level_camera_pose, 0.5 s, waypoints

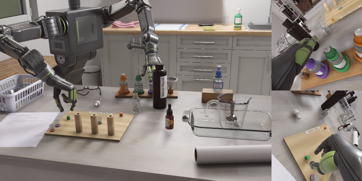R -278 454 1138, 3 99 -15, 97 1 24, 12, tips 15 28 125, 15 65 126, 6 44 74, -10 41 66, -22 39 60. L 59 449 1422, 2 99 -15, -7 15 99, 29, tips 56 -104 74, 27 -143 97, 5 -153 102, -17 -145 97, -40 -122 85. Base. Camera 512, -1 32 95, 100 3 0
R431614535503599485597501524012t500500500i500500500m500500500r500500500l500500500 L515612605502599485493515599029t500500500i500500500m500500500r500500500l500500500 B500500500

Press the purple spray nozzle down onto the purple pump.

Rt499500500m500500499 L515612606502599486493515599030t501500500r500500501
